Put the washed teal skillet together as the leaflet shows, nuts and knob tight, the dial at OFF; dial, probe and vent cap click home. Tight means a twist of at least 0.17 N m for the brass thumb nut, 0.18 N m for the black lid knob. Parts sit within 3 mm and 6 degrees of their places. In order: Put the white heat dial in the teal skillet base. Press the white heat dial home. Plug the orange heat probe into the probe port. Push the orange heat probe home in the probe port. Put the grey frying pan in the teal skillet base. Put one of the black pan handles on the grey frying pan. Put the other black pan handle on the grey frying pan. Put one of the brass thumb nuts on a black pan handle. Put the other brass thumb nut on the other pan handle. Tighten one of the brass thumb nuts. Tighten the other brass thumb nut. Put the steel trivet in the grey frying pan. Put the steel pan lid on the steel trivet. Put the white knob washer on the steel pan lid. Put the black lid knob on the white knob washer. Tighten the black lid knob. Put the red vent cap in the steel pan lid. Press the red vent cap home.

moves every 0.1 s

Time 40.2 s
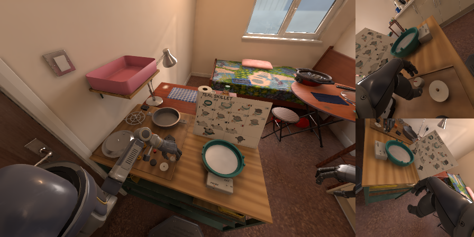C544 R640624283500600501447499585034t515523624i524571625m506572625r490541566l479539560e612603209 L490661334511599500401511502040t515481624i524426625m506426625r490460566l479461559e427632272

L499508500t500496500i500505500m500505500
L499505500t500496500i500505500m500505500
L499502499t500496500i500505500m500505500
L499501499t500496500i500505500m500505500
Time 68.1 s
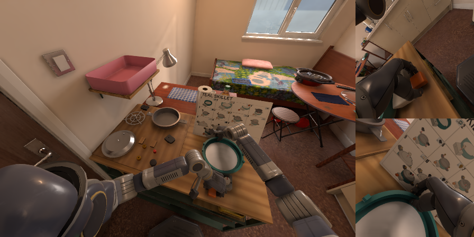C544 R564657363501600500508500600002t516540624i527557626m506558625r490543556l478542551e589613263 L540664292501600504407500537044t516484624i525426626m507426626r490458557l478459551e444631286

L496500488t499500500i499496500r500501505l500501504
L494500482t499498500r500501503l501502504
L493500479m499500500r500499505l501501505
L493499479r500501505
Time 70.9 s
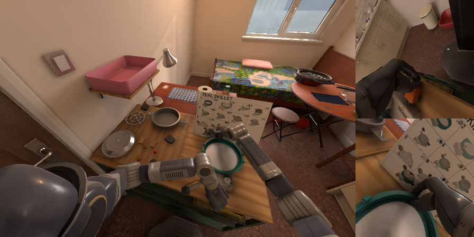C544 R564657363500600499508501600002t516540624i525557626m509557625r490543556l478542551e589613263 L537664282505598517446489583000t516460624i524449625m506449625r490460566l479461559e448626297

L500500502t499499499i499500500
L501501503t500489495i498506498m500506497r500500499l500500499
L501501504t502476488i496513495m499512493r500500497l500500498
L501500506t504465480i494520491m498519489l500500497
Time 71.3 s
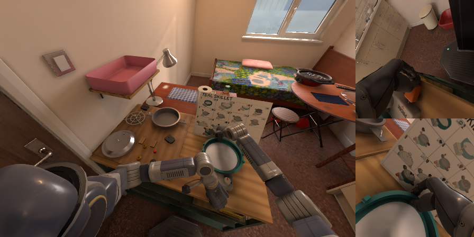C544 R564657363500600500508500600002t516540624i525557626m509557625r490543556l478542551e589613263 L537664283505599516446489584000t516456623i524449625m507450625r490460565l479461558e448626297

L502500507t505464479i494521490m497520488r500500497
R499499498 L502500508t505467479r500500497l501499497
R498499496 L502499510m497520487
R497499493 L502500511t505469480r500500497l501499498
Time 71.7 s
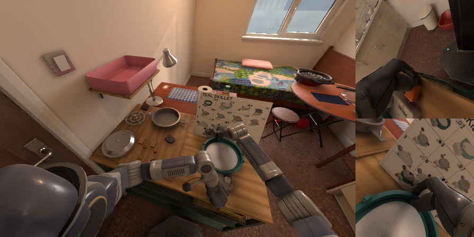C544 R564657363501600500508500600002t516541623i525558626m509559625r490543556l478542551e589613263 L538664284505599515447490584000t515451622i524449626m507449626r491460561l479460555e449625298

R496499490t507535480m495479488 L503500512i494521489r499500497l500500498
R495500488t504535479i494477489m495480489 L503500513l500500498
R494501487 L504500515r500499498l500500498
R493502486 L504500517r500499498l500499498
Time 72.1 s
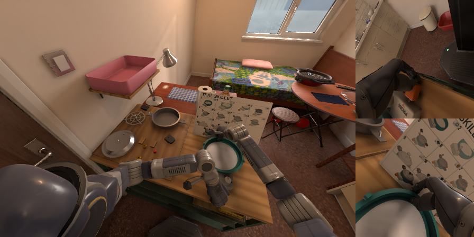C544 R564656362501600502509498600001t517546622i529562627m512564626r490543556l478542551e589615261 L538664284505599514448491585000t516450621i524450626m507448626r490460558l479460553e450624299

R492503485 L504500519
R492503484 L503501520r500499499l500499499
R492504485t503527483m492472487 L503501519l500499499
L501501511r500498499
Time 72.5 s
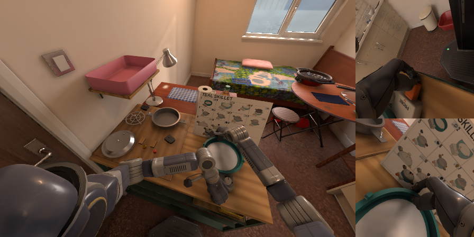C544 R564656360501600502509498600001t518550620i530565628m512567627r490543556l478542551e589616260 L539664286505599514448491585000t516449621i524450626m508446627r490458557l478459551e451624299

R495504492 L500501506
R496504496 L498502500
R497502499 L495502492
R499501500 L492501485r499500500
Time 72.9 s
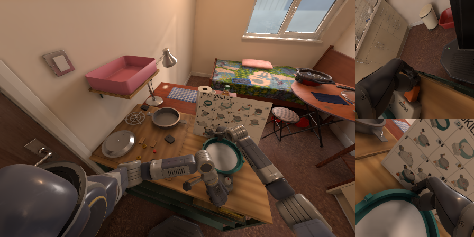C544 R563657361501600501509499600001t516546622i529562627m509563627r490543556l478542551e589615261 L537664284506598517446489584000t515451622i524450625m506451625r490457556l478458550e449625298

Rt505530481i490474490m496475488 L494500486t505470480m497521487
R500501499 Lt503483492i496512495m499511494r500500501l500500501
Rt505532480i489477491m497478489 Lm499510494r500501502l501500502
Lt503481490i496513494m500511493l501501502
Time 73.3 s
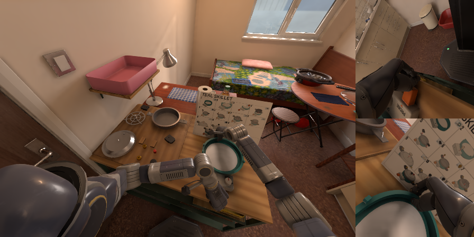C544 R563657362500600500508500600001t514544622i527560627m505561627r490543556l478542551e589615262 L537664282505598517446489583000t514452622i523450626m503452625r490458557l478459552e448626296

Lt504479489i496514493m502511493r500500499l501500500
Rt507533479i496476489 Lt503484492i498511495m501508495r500499498l500499498
Lt502489494i501510496m500506496l500499498
Lt502495496i504509497m501503498r500499498l500499498
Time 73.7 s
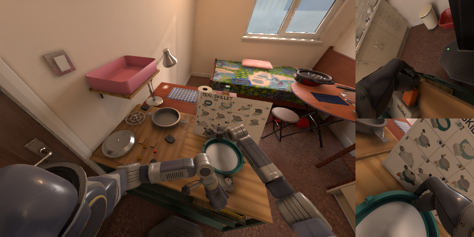C544 R563657362500600500508500600002t512543622i515560626m504560626r490543556l478542551e589615262 L537664282505598517446489583000t515451621i525450625m503452624r490457556l478458550e448626296

Rt507534479i504474489 Lt500505500i501502500m501499500r500499498l500499498
L500500499t499505501i499500501m501498501r500499500l500500501
Li499500500r500501502l501501503
R499501499500500500500t505534479i498477490m501481490 Lr500502504l501502504
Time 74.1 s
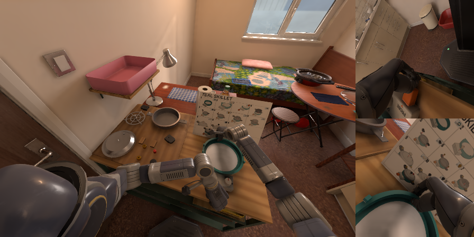C544 R563657362500600500508500600002t514543622i523560627m505560626r490543556l478542551e589615262 L537664282505598517446489583000t515455622i525450626m505451625r490457556l478458551e448626296

L500497502499497500500t499506501i501497501m500496501
Ri496479491 L502493505497491500500t499519502i503484503m500483503r500501504l501501504
Rt501535479i494481493m494482491 L503489508496484501500t499534502i502469502m500472502r500501504l500501503e498500501
L504486510495480501500t500534501i502469501m501471501
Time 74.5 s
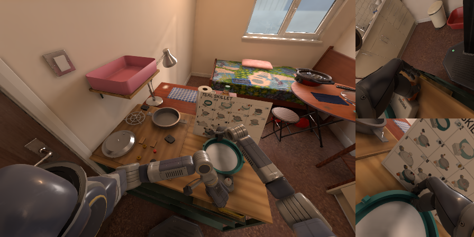C544 R563656362500600500508500600002t516543622i525560627m508561626r490543556l478542551e589615262 L538661285502599513433492574032t514478624i527430629m505431627r490459561l479460555e448626296

L505484513495478500500t499527500i500477498m501477499l500500502
Rt503535478i495481492 L506485512494477500500t500511500i498489498r500500502l500500502
L506485512494477499500t500502500i497496498
L505485513495477499500m500499499r500500502l500500502
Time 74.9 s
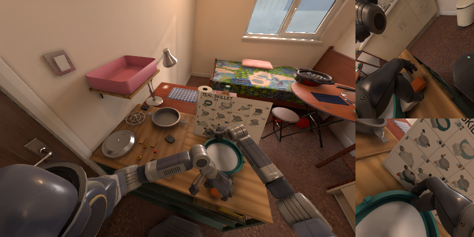C544 R563656362500600500508500600001t514544622i526559627m506561627r490543556l478542551e589615262 L541654290500600504412498547066t514494624i525414626m505413626r490459563l478460558e448628294

L504491511496481499500r500500502
L502502506497487499500t501499500m501500499
L501506503498492499500t501499501i499501500m501500500r500500502
L500504501r500501501l501501501
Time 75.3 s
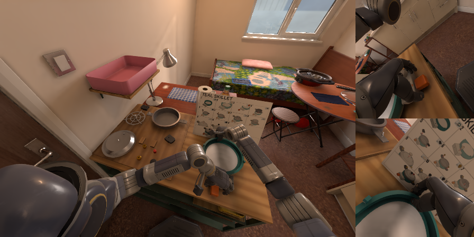C544 R563656362500600500508500600001t514544622i526560627m506561627r490543556l478542551e589615262 L542654292500600499405501530064t515493624i524414626m506414625r490459566l478460559e447630290

hold
Lt500499500
Rt503535478
L501503499501500502500t500496500i500503500m500505500
L503509498502499506500
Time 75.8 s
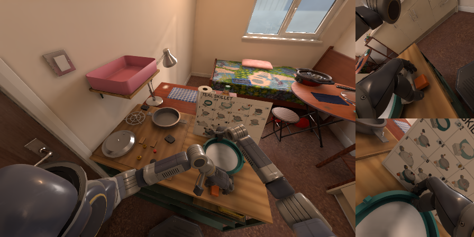C544 R563656362500600500508500600001t514544622i526559627m505561627r490543556l478542551e589615262 L542655292499600500405499530062t515492625i523415626m506415626r490460566l479461560e447629291

L503513498503499508500t500496500m500505500
L503515498502499506500t500496500i500503500m500506500
L502514499502499504500t500496500m500506500
L500511499t500496500i500504500m500506500
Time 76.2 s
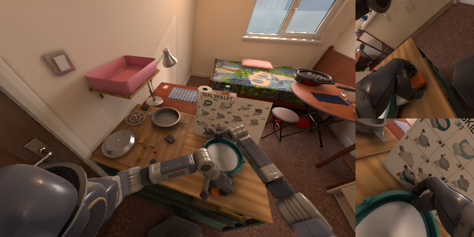C544 R563656362500600500508500600001t514544622i526559627m505561627r490543556l478542551e589615262 L543661292490599503405489529051t515487625i523419626m506422626r490460566l479461560e450628293

L499507499500500500500t500496500i500505500m500506500
L499504499t500496500i500505500m500506500
L500502499t500496500i500506500m500506500
Lt500496500i500507500m500501500
